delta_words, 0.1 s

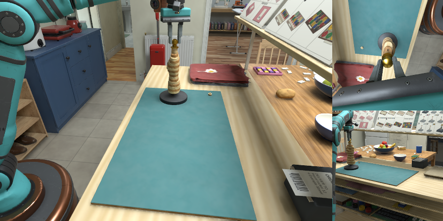R 37 180 861, 0 100 0, -97 0 -23, 27. Camera 461, 0 52 86, 100 0 0

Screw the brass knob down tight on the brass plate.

R left 1 down 1 cw 31 close 11
